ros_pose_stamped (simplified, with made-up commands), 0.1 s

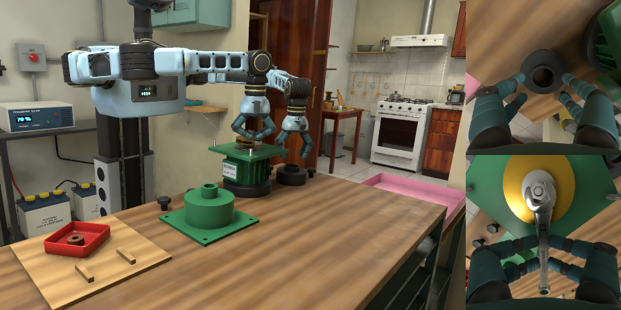R 519 38 1051, 0 0 -100, 72 69 0, 8, tips 19 -12 108, 19 12 108, -19 12 108, -19 -11 107. L 526 258 978, 0 0 -100, -69 -72 0, 54, tips 18 35 131, 19 -35 131, -19 -35 131, -19 35 131. Base. Camera 1072 -701 1253, -63 74 -25, 76 65 3
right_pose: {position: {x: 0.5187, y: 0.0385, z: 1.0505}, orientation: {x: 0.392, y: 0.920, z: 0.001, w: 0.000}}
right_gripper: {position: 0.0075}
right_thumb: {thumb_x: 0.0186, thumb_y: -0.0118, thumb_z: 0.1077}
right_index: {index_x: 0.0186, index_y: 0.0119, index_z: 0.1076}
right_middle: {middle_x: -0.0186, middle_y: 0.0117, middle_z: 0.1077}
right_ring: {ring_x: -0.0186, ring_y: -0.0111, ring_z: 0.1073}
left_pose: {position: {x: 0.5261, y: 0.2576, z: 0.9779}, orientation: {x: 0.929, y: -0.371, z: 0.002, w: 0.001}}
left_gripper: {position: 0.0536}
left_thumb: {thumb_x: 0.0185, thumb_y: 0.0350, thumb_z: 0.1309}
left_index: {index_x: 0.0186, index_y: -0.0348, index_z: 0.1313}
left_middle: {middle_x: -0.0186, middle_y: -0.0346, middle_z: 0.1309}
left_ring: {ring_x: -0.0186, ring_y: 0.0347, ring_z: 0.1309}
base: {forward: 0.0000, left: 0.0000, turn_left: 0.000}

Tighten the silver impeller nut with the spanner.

right_pose: {position: {x: 0.5131, y: 0.0377, z: 1.0499}, orientation: {x: 0.416, y: 0.909, z: 0.000, w: 0.000}}
right_gripper: {position: 0.0000}
right_thumb: {thumb_x: 0.0186, thumb_y: -0.0017, thumb_z: 0.1006}
right_index: {index_x: 0.0186, index_y: -0.0040, index_z: 0.0928}
right_middle: {middle_x: -0.0186, middle_y: -0.0043, middle_z: 0.0938}
right_ring: {ring_x: -0.0186, ring_y: 0.0047, ring_z: 0.0928}
left_pose: {position: {x: 0.5259, y: 0.2576, z: 0.9780}, orientation: {x: 0.929, y: -0.371, z: 0.001, w: 0.001}}
left_gripper: {position: 0.0542}
left_thumb: {thumb_x: 0.0185, thumb_y: 0.0353, thumb_z: 0.1311}
left_index: {index_x: 0.0186, index_y: -0.0353, index_z: 0.1311}
left_middle: {middle_x: -0.0186, middle_y: -0.0343, middle_z: 0.1310}
left_ring: {ring_x: -0.0186, ring_y: 0.0343, ring_z: 0.1310}
